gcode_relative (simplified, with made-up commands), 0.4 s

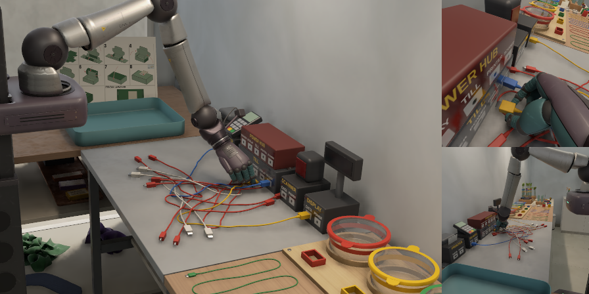R 618 -109 16, 42 2 -91, 5 -100 0, 7, tips 16 32 124, 16 63 125, 7 45 63, -10 43 56, -22 41 51. Base. Camera -226 -1654 799, 41 84 -36, 91 -42 4

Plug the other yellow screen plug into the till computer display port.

G91 G1 X-9.5 Y0.4 Z13.3 A0.0 B0.0 C-4.7 S0.0
M100 (thumb) 0.1 2.0 -0.5
M100 (index) 0.0 -2.0 -1.0
